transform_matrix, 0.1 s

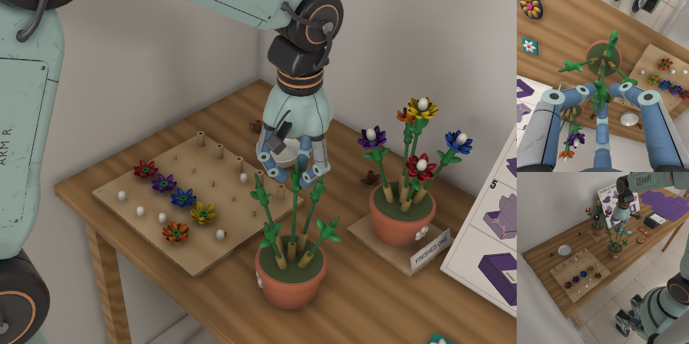R 409 -64 1038, 2 0 -100, 11 99 0, 22, tips 0 -20 147, 16 9 146, -17 9 146. Base. Camera -164 -546 1658, 55 54 -64, 71 -71 2
matrix: -0.993 0.114 0.024 0.409 0.114 0.993 -0.004 -0.064 -0.025 -0.002 -1.000 1.038; gripper: 0.022; thumb: 0.000 -0.020 0.147; index: 0.016 0.009 0.146; middle: -0.017 0.009 0.146
base: 0.000 0.000 0.000

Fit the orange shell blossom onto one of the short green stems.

gripper: 0.026; thumb: 0.000 -0.022 0.147; index: 0.019 0.011 0.147; middle: -0.018 0.010 0.146
